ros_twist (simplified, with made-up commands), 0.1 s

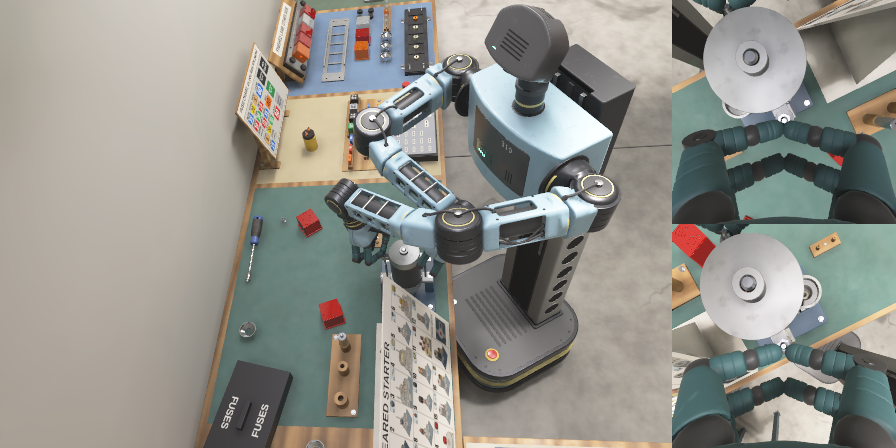R 333 51 954, 17 -25 -95, -83 -56 0, 2, tips 19 -9 109, 19 9 109, -19 6 108, -19 -7 108. L 442 -31 954, -18 25 -95, 83 55 -1, 0, tips 19 7 107, 19 -8 109, -19 -6 108, -19 7 108. Base. Camera 696 677 2124, -14 -59 -80, -89 42 -16

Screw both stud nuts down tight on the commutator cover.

right_twist: {linear: {x: -0.026, y: -0.027, z: -0.002}, angular: {x: 0.02, y: 0.01, z: 1.88}}
right_gripper: {position: 0.009}
right_thumb: {thumb_x: 0.000, thumb_y: 0.000, thumb_z: 0.000}
right_index: {index_x: 0.000, index_y: 0.000, index_z: 0.000}
right_middle: {middle_x: 0.000, middle_y: 0.000, middle_z: 0.000}
right_ring: {ring_x: 0.000, ring_y: 0.000, ring_z: 0.000}
left_twist: {linear: {x: 0.013, y: 0.030, z: 0.002}, angular: {x: 0.00, y: 0.00, z: 1.84}}
left_gripper: {position: 0.006}
left_thumb: {thumb_x: 0.000, thumb_y: 0.000, thumb_z: 0.000}
left_index: {index_x: 0.000, index_y: 0.000, index_z: 0.000}
left_middle: {middle_x: 0.000, middle_y: 0.000, middle_z: 0.000}
left_ring: {ring_x: 0.000, ring_y: 0.000, ring_z: 0.000}
cmd_vel: {linear: {x: 0.000, y: 0.000}, angular: {z: 0.00}}
